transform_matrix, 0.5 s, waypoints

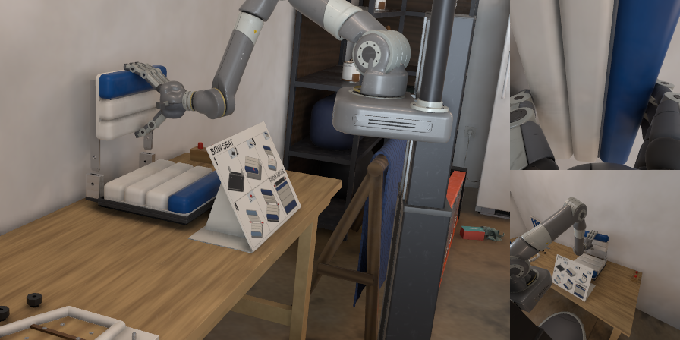R 775 -151 324, 97 -22 -8, 7 -2 100, 152, tips 0 -112 163, 30 95 174, 0 95 174, -30 95 174. Base. Camera 136 1715 679, 13 -95 -28, -99 -15 7
matrix: 0.217 0.073 0.973 0.775 0.976 -0.018 -0.217 -0.151 0.002 0.997 -0.076 0.324; gripper: 0.152; thumb: 0.000 -0.112 0.163; index: 0.030 0.095 0.174; middle: 0.000 0.095 0.174; ring: -0.030 0.095 0.174
base: 0.000 0.000 0.000

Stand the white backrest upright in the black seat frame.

matrix: 0.209 0.084 0.974 0.775 0.978 -0.023 -0.208 -0.151 0.005 0.996 -0.087 0.304; thumb: 0.000 -0.070 0.180; index: 0.030 0.082 0.179; middle: 0.000 0.081 0.179; ring: -0.030 0.081 0.179
base: -0.001 0.000 0.000
